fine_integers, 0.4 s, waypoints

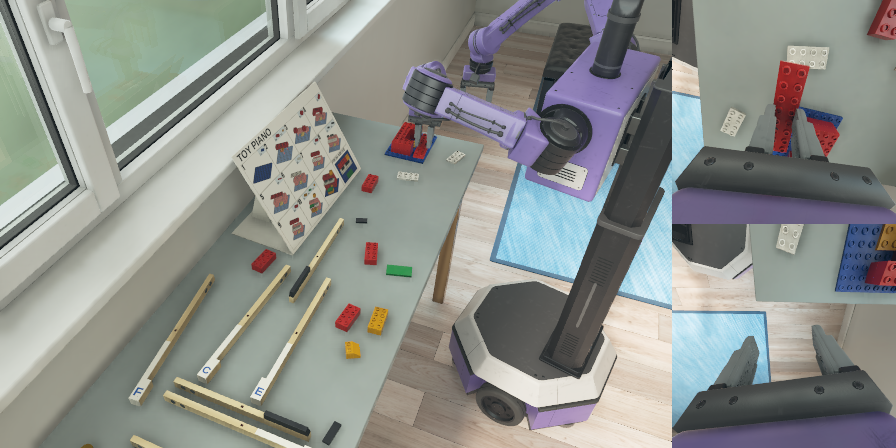R 426 -199 851, 0 0 -100, 91 41 0, 70. L 474 37 821, -1 0 -100, 96 28 -1, 24. Base. Camera -163 1350 1763, 44 -60 -66, -81 -59 -1
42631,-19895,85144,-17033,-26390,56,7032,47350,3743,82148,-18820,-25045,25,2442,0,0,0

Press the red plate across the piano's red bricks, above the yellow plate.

42640,-19910,85131,-17028,-26382,48,7032,54748,-3560,81699,-19510,-24588,63,32,-3,0,-3
